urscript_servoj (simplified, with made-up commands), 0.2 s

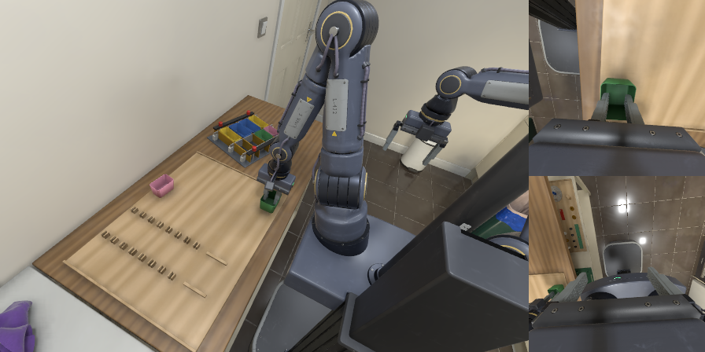R joints -43 25 12 99 -17 74 62, 305 52 283, 0 0 -100, 0 -100 0, 110. L joints 4 8 -74 148 17 11 88, 106 379 58, 0 0 -100, 0 100 0, 28. Torso joints 574. Base. Camera -434 251 695, 68 21 -70, 43 -89 15
right: servoj([-0.7508, 0.4409, 0.2144, 1.7347, -0.3021, 1.2837, 1.0901])
right: rq_move(0)
left: servoj([0.0710, 0.1432, -1.2847, 2.5794, 0.2912, 0.1867, 1.5367])
left: rq_move(190)
set_torso([0.574])
set_base([0.000, 0.000, 0.0000])

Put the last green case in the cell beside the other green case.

right: servoj([-0.7507, 0.4403, 0.2145, 1.7336, -0.3017, 1.2850, 1.0896])
left: servoj([-0.2732, 0.1248, -1.6199, 2.5778, 0.1678, 0.2320, 1.6621])
left: rq_move(186)
set_base([0.000, 0.000, 0.0001])
